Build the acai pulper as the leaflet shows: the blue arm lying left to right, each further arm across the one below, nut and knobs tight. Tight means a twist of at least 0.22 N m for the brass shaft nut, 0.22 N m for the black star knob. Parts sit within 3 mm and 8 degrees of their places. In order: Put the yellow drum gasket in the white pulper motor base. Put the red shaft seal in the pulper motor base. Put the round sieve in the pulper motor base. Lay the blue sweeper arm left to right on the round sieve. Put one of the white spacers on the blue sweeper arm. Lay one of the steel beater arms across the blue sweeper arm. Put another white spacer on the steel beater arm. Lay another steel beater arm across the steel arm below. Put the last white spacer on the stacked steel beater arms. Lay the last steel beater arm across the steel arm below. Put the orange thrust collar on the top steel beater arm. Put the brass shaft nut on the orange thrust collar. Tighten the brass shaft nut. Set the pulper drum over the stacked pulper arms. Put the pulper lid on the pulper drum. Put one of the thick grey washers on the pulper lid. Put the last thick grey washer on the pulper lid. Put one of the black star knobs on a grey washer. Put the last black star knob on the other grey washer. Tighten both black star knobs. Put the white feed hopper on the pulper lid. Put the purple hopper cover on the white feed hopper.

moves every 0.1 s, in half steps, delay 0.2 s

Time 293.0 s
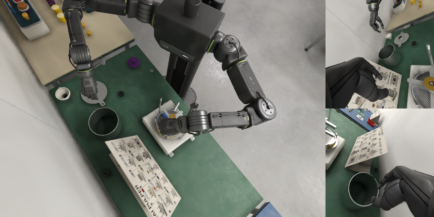C568 R434701346500600500520500402007t513525603i514551604m506537561r491534555l482533549e414650442 L513693306501600500599499489013t512479604i512443605m506464562r492466555l482467550e608666319

R472546478498452500500 L384564525498516502500
R472546480498452500500 L384566525498514502500
R472546480498452502500e505526443 L386566524500514502500
R474546478498452502500e508528437 L386566524498514502500
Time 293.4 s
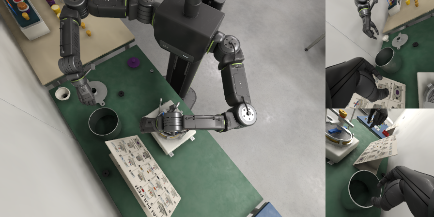C568 R428710341500600500550500414014t512521604i513557606m505537562r492534555l482533550e413656434 L491705311501600500598499479013t512479604i512442605m506464562r492466555l482467550e585672314

R474546478500452502500 L386564524498516502500e379528519
R474548480500452500500 L386564524498516502500
R474546480500452500500 L388566524498516500500
R476550482498452502500 L394570524498514500500
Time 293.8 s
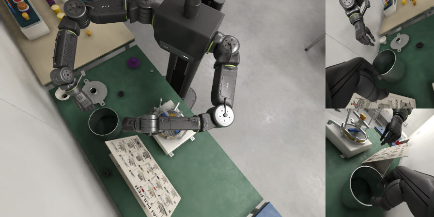C568 R422719337500600500573500431014t512521604i513557606m505537562r492534556l482533550e415660423 L471716314501600500595499470013t512479604i512442605m506464562r492466555l482467550e565677317

R480550484498452502500 L413566520498512502500
R485548487500456502500 L439560516498510502500
R493532491500468502500 L469540509
L488520503
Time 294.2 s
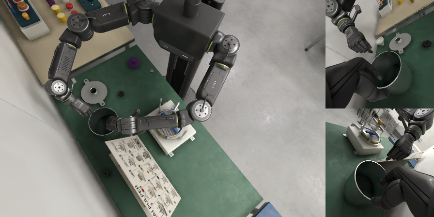C568 R418728334500600500589500454014t512521604i513557606m505537562r492534556l482533550e420668411 L454728318501600500593499462013t512479604i512442605m506464562r492466555l482467550e547682325

hold
R504498504
hold
hold
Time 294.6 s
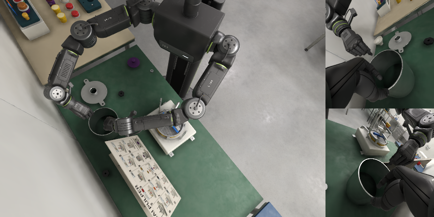C568 R418730333499600499592500461014t512521604i513557606m505537562r492534556l482533550e422669407 L453730318501600500592499461013t512479604i512442605m506464562r492466555l482467550e544683327

hold
hold
L504498502
R506498501 L506498501
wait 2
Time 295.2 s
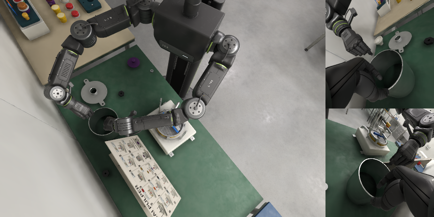C568 R418730334499600500592501461014t512521604i513557606m505537562r492534556l482533550e421669408 L452730318501600499592499461013t512479604i512442605m506464562r492466555l482467550e544683327

hold
R504508502 L506508501
R504520502 L508520503
R506530499 L510532503
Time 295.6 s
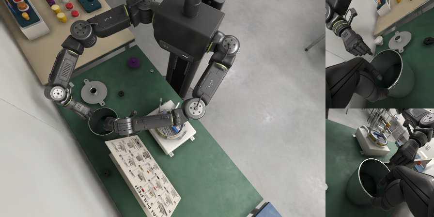C568 R418730333499600500592501461014t512521604i513557606m505537562r492534556l482533550e421669408 L453731318501600499592499461013t512479604i512442605m506464562r492466555l482467550e545683326

R506536499 L508538503
R506536499 L508538501
R504534502 L506534501
R504528502 L504528502
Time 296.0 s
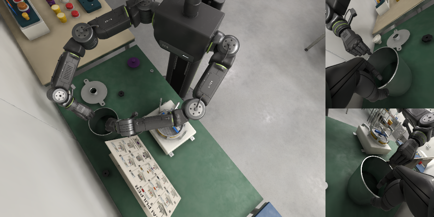C568 R418735333499600500592501461014t512521604i513557606m505537562r492534556l482533550e422672407 L454736318501600500592499461013t512479604i512442605m506464562r492466555l482467550e545685327

R502522502 L502522502
R502514502 L502514502
hold
R504500502 L504500502
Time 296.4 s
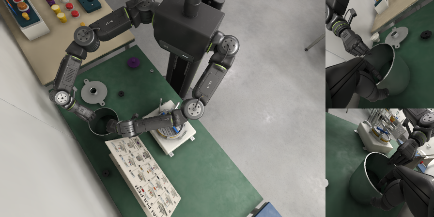C568 R418741333499600500592500461014t512521604i513557606m505537562r492534556l482533550e424675405 L454741318501600500592499461013t512479604i512442605m506464562r492466555l482467550e545688329

hold
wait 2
Rt500505500i500493499 Lt500495500i500506500
hold
Li501506500
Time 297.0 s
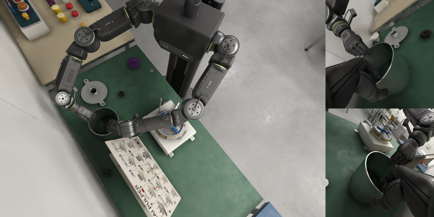C568 R418741333499600500592501461013t513521604i513556606m505537562r492534556l482533550e424676405 L454742318501600499592499461012t512478604i512443606m506464562r492466555l482467550e545688329

Rt500504500i500496500 Lt500496500i501506500
Rt500503500i500497500 Lt500496500i501506500
Rt500504500i500496500 Lt500496500i500506500
Rt500504500i501496500 Lt500496500i501506499
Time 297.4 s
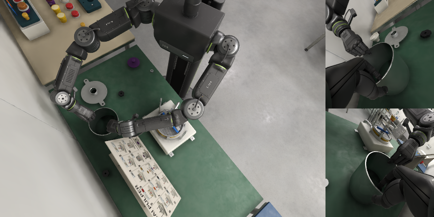C568 R418741333499600500592501461004t513526604i513550605m505537562r492534556l482533550e424676405 L454742318501600499592499461004t513473604i513450606m506464562r492466555l482467550e545688329

Rt500504500i501496500 Lt500496500i500501499
Rt500504500i501496500 Lt500495500
Rt500504500i500496500 Lt500495500
Rt500504500i500501500 L504498502t500495500
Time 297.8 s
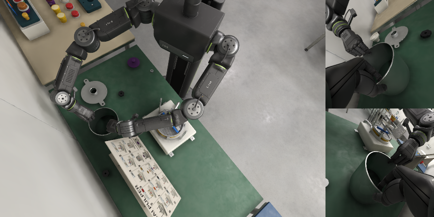C568 R418741333499600500592501461000t513531604i514546606m505537562r492534556l482533550e424676405 L454742318501600499592499461000t513468605i513452606m506464562r492466555l482467550e545688329

Rt500501500i500498500 Lt500497499i501505499
Rt501510496i502487495m500500499r500500499l501500499 Lt501489495i502514495m500500498r500500498l500500499
Rt502521490i504478488m500500497r500500497l501500498 Lt503480489i505523489m500500497l501500498
Rt503527485i506472482 Lt504475485i506527484r500500497
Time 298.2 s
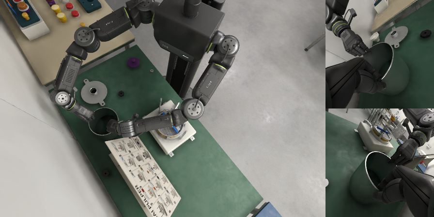C568 R418741333499600500592501461000t513533605i514544606m505537562r492534555l482533550e424676405 L454742318501600499592499461000t513464604i513453605m506464562r492466555l482467550e545689329

Ri506473483m500500497l501500498 Lt504476486m500500497l501500498
Rt503526486i506473484m500500497r500500498l500500498 Li506527485m500500497r500500498l500500498
Rr500500498 Lr500500498
Rm500500497r500500498l500500498 Lm500500497r500500498l500500498
Lr500500498
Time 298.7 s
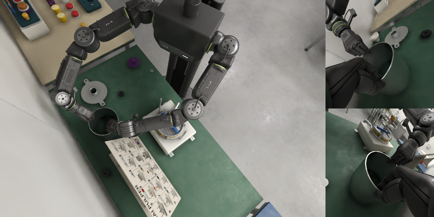C568 R418741333499600500592500461000t513535604i514543605m506537558r492534552l482533547e424676405 L454742318501600500592499461000t513463603i514455605m506463558r492466552l482467547e545689329

Ri506472483m500500498r500500498l500501498
Rm500500498r500500498 Lm500500498r500500498l500499498
hold
Rm500501498r500501498l500501498
Lm500499499r500499499l500499499
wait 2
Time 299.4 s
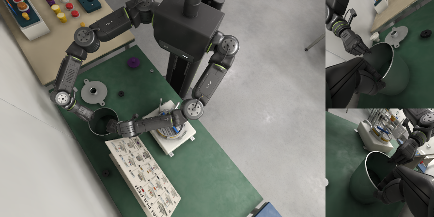C568 R418741333499600500592500461000t513535604i514543605m506538553r492534548l482535543e424676405 L454742318500600500592499461000t513463603i514455605m506463553r492466548l482465543e545689329

hold
R504484502r500501499 L504484502m500500499r499499499
R504462504 L504464502e501478490
R504434504 L504434502
R507408505e487452513 L506408503
R510390505e487444509 L510390505
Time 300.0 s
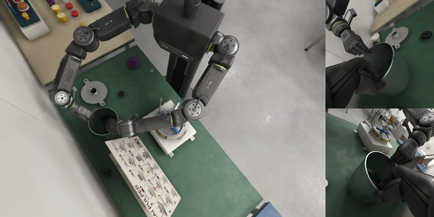C568 R418737333499600500592500461000t513535604i514543605m506538553r492535547l482535543e422673407 L454738318500600499592499461000t513463603i514455605m506462553r491465547l482465543e546686327

R516384505e489444511 L516384505
R527386506e489448515 L526388504
R537390507500502500500e492448519 L537390505500502500500
R549396510500504500500 L547396506500504500500
